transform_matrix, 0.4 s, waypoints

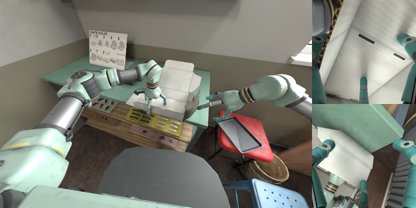R 487 -217 91, 24 56 -79, -97 17 -17, 119, tips 0 -67 147, 58 33 147, -61 33 146. L 549 78 15, 2 -1 -100, 69 72 1, 130, tips 0 73 146, 64 -36 146, -62 -37 146. Base. Head 7 46. Camera 104 7 494, 69 8 -72, 12 -99 0
right matrix: -0.036 -0.971 0.236 0.487 -0.809 0.167 0.563 -0.217 -0.586 -0.171 -0.792 0.091; gripper: 0.119; thumb: 0.000 -0.067 0.147; index: 0.058 0.033 0.147; middle: -0.061 0.033 0.146
left matrix: -0.720 0.694 0.023 0.549 0.694 0.720 -0.008 0.078 -0.022 0.010 -1.000 0.015; gripper: 0.130; thumb: 0.000 0.073 0.146; index: 0.064 -0.036 0.146; middle: -0.062 -0.037 0.146
base: 0.000 0.000 0.000
head: 0.117 0.805

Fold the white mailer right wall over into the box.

right matrix: -0.032 -0.971 0.236 0.488 -0.805 0.165 0.570 -0.214 -0.592 -0.172 -0.787 0.092; gripper: 0.120; middle: -0.061 0.034 0.147
left matrix: -0.712 0.703 0.001 0.547 0.703 0.712 0.001 0.079 0.000 0.002 -1.000 0.007; gripper: 0.115; thumb: 0.000 0.072 0.147; index: 0.063 -0.035 0.147; middle: -0.054 -0.036 0.148
